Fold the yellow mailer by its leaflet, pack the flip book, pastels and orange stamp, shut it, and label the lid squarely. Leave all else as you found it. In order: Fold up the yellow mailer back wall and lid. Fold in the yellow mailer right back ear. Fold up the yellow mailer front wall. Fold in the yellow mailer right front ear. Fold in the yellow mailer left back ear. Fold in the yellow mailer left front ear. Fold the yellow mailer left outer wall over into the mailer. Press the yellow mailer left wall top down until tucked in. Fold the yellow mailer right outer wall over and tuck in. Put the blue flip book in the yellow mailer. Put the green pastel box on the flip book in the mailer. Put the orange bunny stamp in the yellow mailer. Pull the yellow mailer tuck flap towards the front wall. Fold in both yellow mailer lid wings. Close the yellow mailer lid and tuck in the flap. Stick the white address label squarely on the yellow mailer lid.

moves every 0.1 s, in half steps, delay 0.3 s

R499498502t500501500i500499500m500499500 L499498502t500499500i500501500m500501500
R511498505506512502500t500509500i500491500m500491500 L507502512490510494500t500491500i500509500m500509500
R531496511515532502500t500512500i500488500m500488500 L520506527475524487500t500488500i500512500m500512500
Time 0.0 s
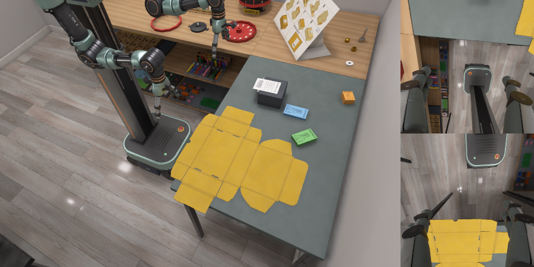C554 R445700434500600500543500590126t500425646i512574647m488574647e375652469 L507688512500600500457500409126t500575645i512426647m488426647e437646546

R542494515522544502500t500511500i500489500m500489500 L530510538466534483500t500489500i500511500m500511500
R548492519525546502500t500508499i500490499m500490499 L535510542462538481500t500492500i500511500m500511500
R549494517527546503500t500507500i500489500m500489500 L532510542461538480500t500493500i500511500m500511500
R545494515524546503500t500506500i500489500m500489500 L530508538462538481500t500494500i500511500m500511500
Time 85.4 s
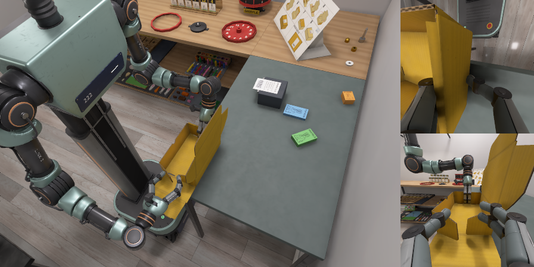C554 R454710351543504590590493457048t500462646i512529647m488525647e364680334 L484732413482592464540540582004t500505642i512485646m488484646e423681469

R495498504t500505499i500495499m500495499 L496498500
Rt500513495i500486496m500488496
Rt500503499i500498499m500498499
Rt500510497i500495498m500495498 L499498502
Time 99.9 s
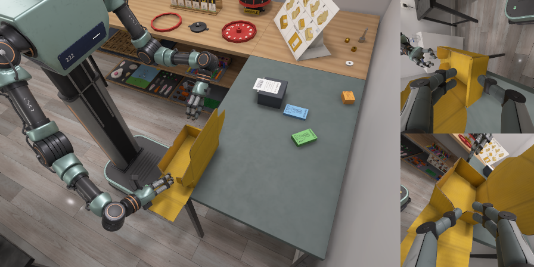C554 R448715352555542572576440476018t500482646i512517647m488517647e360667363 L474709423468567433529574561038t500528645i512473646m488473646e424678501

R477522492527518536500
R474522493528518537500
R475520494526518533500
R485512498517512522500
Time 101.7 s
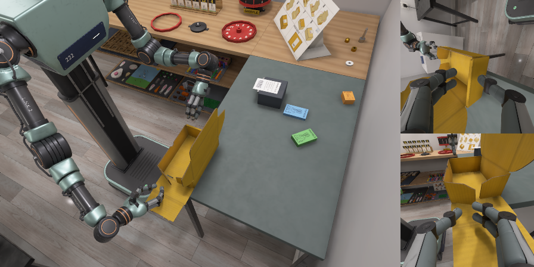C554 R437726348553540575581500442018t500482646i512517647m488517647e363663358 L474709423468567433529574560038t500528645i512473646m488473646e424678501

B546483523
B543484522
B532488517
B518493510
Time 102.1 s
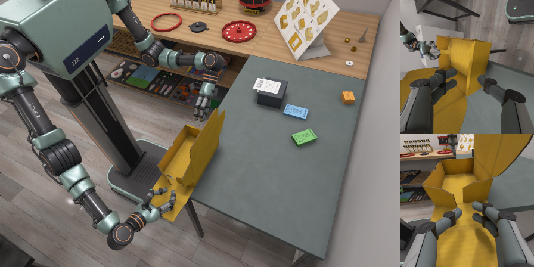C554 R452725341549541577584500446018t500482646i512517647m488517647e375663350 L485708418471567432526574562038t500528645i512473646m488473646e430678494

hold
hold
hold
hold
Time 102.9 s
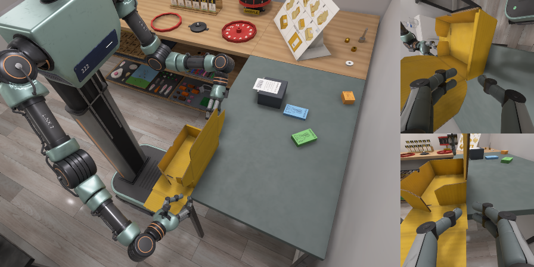C554 R465726336546541579586500450018t500482646i512517647m488517647e390663340 L495708414474567430523574563038t500528645i512473646m488473646e438678487

hold
L496500502
R494498501 L483516501500506500500
R490496501 L466532502500514500500
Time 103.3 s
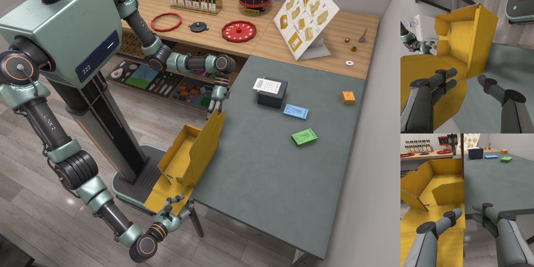C554 R466726336546540579586500450018t500482646i512517647m488517647e390663339 L495709414474567431523574563038t500528645i512473646m488473646e438678487

R490496501 L456538505500516500500
R492496502501502498500 L458536506500516500500
L473522504500510500500
R499498502500500500500
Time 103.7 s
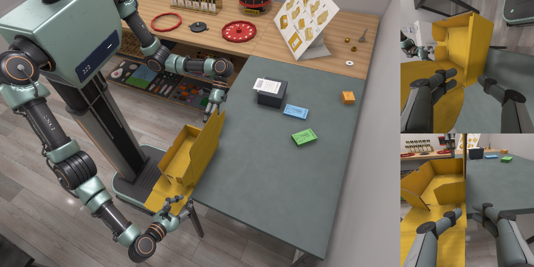C554 R465726335546541579586500450018t500482646i512517647m488517647e389664340 L491713414470567432527574561038t500528645i512473646m488473646e436678486

hold
hold
hold
hold
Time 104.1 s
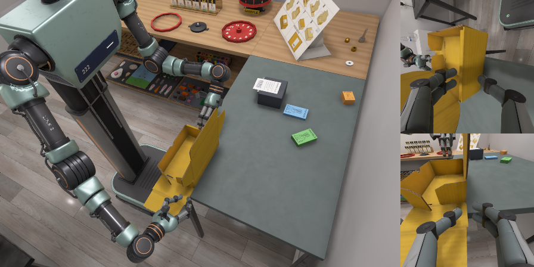C554 R464726335546540579586500449018t500482646i512517647m488517647e388664340 L486717415466567434531574560038t500528645i512473646m488473646e433679485

hold
hold
L501498503
hold
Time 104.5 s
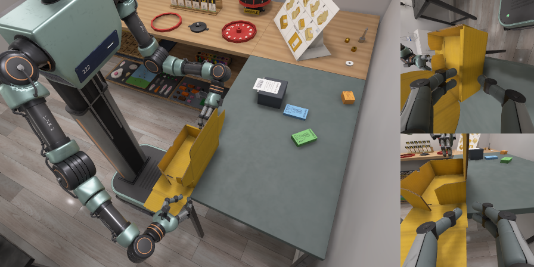C554 R464726335546540579586500449018t500482646i512517647m488517647e388664340 L486717414466567434531574560038t500528645i512473646m488473646e433679485

hold
hold
R511502535504502498500t500493500i500508500m500507500 L502508501
R521508568509504494500t500497500i500503500m500503500 L504518500
R516508575510512492500t500491500i500509500m500509500 L503518502
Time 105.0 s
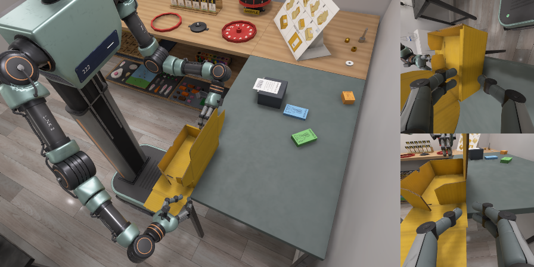C554 R464726335546540579586500449018t500482646i512517647m488517647e388664340 L486717415466567434531574560038t500528645i512473646m488473646e433679486

R508502565510522492500t500498500i500502500m500503500 L501518503
R505498548508522495500t500496500i500504500m500504500 L496516502
R507498533504518498500t500500499i500500499m500500499 L496518502
R512498522501514498500 L497518501m500504500
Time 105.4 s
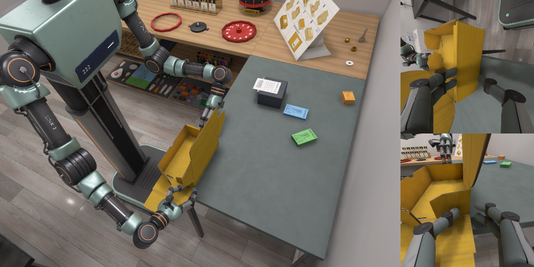C554 R468727348553534578583500444030t500476646i512523647m488523647e384670346 L487721414465567434531574559039t500528645i512472646m488472646e434679485

R513500518500512500500m500499500 L497516501i500505500
R510498514500508500500t500505499i500496499m500496499 L496514500503500499500i500507500m500507500
R508498510500506500500t500510497i500492498m500492498 Li500509500m500509500
R507498507t500513497i500490498m500491498 Li500510500m500510500
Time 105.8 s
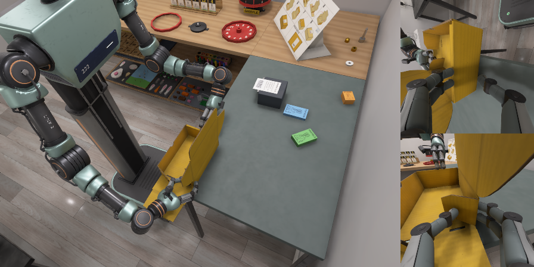C554 R470727354563531571575500434032t500475645i512524646m488524646e374675353 L487722415466566433531575558043t500528645i512468646m488468647e435678485

R507500504t500509497m500492498 Li500511499m500511499
R508500503t500507498i500492498m500491498 Li500512499m500512499
R507500504t500506499i500492498m500491498 Li500513499m500513499
R505498503t500507498i500492498m500492498 Li500513499
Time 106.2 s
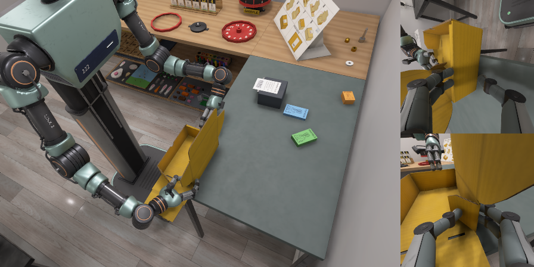C554 R471727356566531569572500431017t500484643i512518645m488519645e373677356 L487722415466566433531576558043t500528645i512468647m488468647e435679486

R506498502t500507498i500492498m500492498 Li500514499m500514498
R508498503t500507498i500492498m500492498
R508498503t500505499i500495499m500495499 Li500514498m500514497
Rt500501500i500499500m500499500 Li500515498m500514497
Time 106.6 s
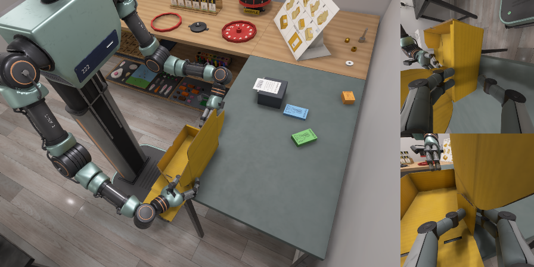C554 R473727356566531569572500431005t500490642i512512644m488512644e374676356 L487721414466565433531576557042t500528645i512469647m488469647e435679486

Rt500499500i500502500m500502500 Lm500514497
Rt500497500i500503500m500503500 Lm500514497
Rt500496500i500504500m500504500 Li500515497m500514497
Rt500495500i500505500m500505500 Lm500515497
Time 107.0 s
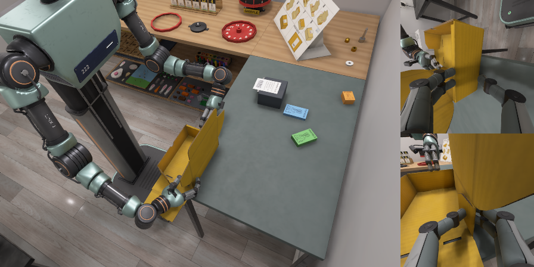C554 R474727356566531569572500431004t500490642i512511644m488511644e375676356 L487721414465565433531576557040t500528645i512471647m488471647e435679485

Rt500489502i500509501m500508501 Li500516497
Rt500486503i500509502m500508502
Rt500486503i500507502m500507502 Lm500515497
Rt500489502i500504501 Li500516497
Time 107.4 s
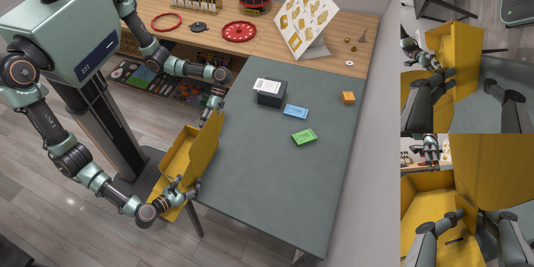C554 R474727357566531569573500431014t500485642i512516644m488516644e375676356 L487721414465565432531576557039t500528645i512471647m488472647e435678485

Rt500489501i500506501m500506501
R498500499t500491500m500505500 Lm500515497
R493500496t500492500i500507500m500506500 Li500516496
R486500489500498500500i500505500m500505500 Lm500515497
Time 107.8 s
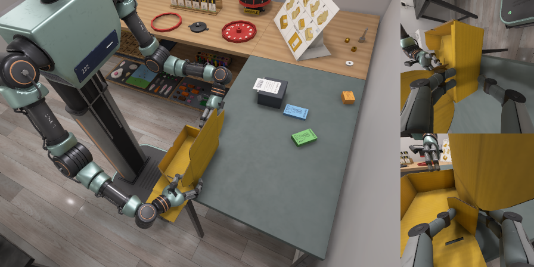C554 R474727357566531569573500431037t500470646i512524646m488524646e375676356 L487721414465565432531576557039t500528645i512472647m488472647e435679485

R480498480500494500500t500503500i500499500m500499500
R474498459499484502500m500498500 Li500516496
R469500445496474502500t500501500i500501500m500501500
R456494443496476502500t500504500i500503500m500503500
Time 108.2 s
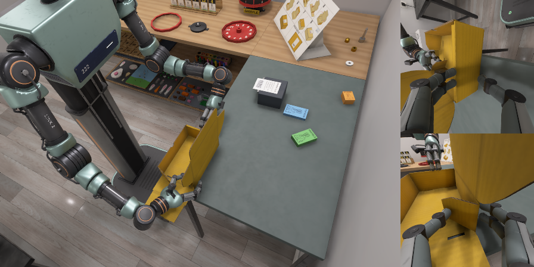C554 R472727355565531570573500432052t500461646i512530647m488530647e375676355 L487721414466565432531576557038t500528645i512472647m488473647e435679485

R437490457498486503500t500503500
R418488476
R405486496500502500500
R402490520501506498500 L496520507i500516496
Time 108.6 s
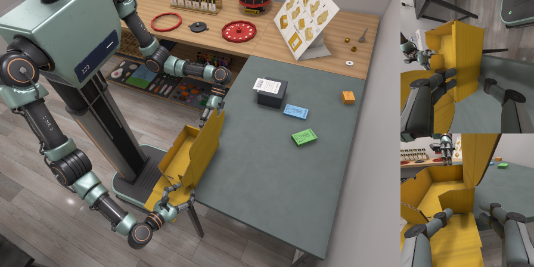C554 R463726344553533578583500444048t500465646i512530647m488530647e380671346 L487721414465565432531576557038t500528645i512473646m488473647e435679485

R409494539
R421500554503504499500
R435504565504504498500 Li500516497
R472510570504498498500
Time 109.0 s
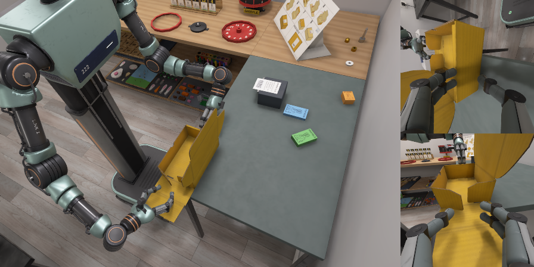C554 R443724344554534577582500442047t500467646i512531647m488531647e359672345 L487721414466565432531576557038t500528645i512473646m488473647e435679485

R510514566504490498500t500501500
R543510556503484499500t500505499i500497500m500497500
R556504546500480500500t500504500
R548500540499484502500t500505499i500496499m500496499
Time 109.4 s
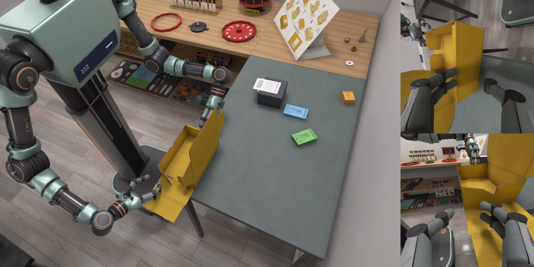C554 R432726357555531578582500443047t500467646i512531647m488531647e341671350 L487721414466565432531576557038t500528645i512473646m488474647e435678485

R530500536499490502500t500510498i500493499m500492499
R515500529t500515495i500488497m500488497
R509498523t500512496i500490498m500490498
R506498520t500508498i500491499m500493499 Lm500513496
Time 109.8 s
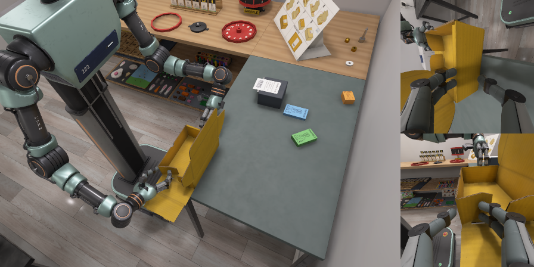C554 R441727367545531584588500452039t500472645i512528646m488528646e353676356 L487721414465565432531576557038t500528645i512473647m488473647e435678485

R505500518t500507499i500493499m500495499
R504500512t500507499i500494499m500495499 Li500515497m500513497
R499500509t500508499i500494499m500494499
R498498506t500508498i500494499m500494499 Lm500512497
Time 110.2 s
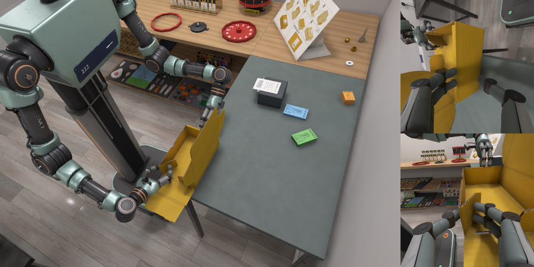C554 R443727372544531584589500454017t500484642i512518644m488517644e354678360 L487721414466565432531576557037t500528645i512473647m488474646e435678485

R498498506t500508498i500493499m500494499
R497498505t500508497i500492498m500493498
R497500505t500508498i500492498m500492498
R497500505t500508497i500491497m500490497 Lm500512498
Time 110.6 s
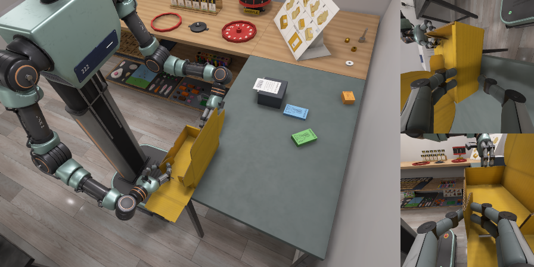C554 R442727374544531584589500454006t500489641i512512644m488512643e354678361 L487721414466565432531576557038t500528645i512473647m488474646e435678485

R494500506t500506498i500493498m500492498
Rt500502499i500498499m500498499
Rt500499500i500501500m500501500 Li500515497m500512498
Rt500498500i500503500m500503500
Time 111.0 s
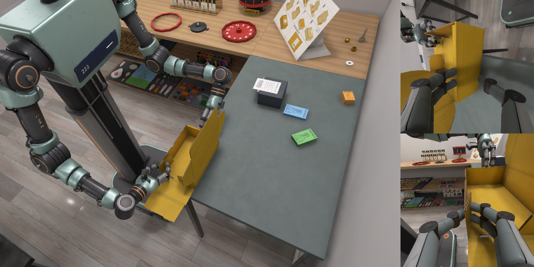C554 R441727374544531584589500453003t500491642i512511644m488510644e352678361 L487721414465565432531576557038t500528645i512473647m488474646e435678485

Rt500497500i500503500m500504500
Rt500496500i500504500m500505500
Rt500490502i500509501m500509501
Rt500489502i500511501m500509501
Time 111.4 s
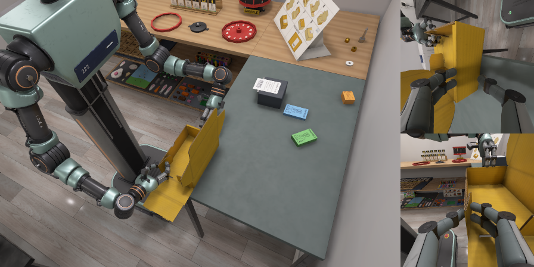C554 R441727375544531584589500453007t500489642i512514645m488513645e352678362 L487721414465565432531576557038t500528645i512473647m488473647e435678485

Rt500490502i500511501m500507501 Li500515496
Ri500509501m500504501
Rt500493501i500509501m500506501
R504500498t500493501i500505501m500506501
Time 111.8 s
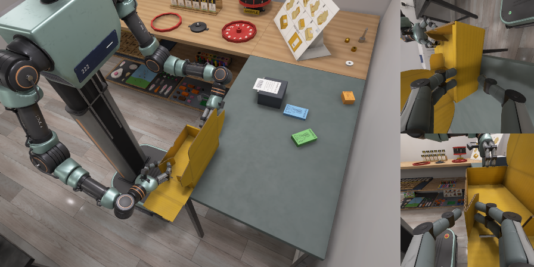C554 R441727375544531584589500453026t500479644i512523646m488521645e352678362 L487721414465565432531576557038t500528645i512473647m488473647e435678485

R506500494t500493501i500502500m500507501
R505498484t500492501i500502500m500510501 Lm500512497
R501498472t500497500i500499500m500504500
R482500450500504500500m500501500
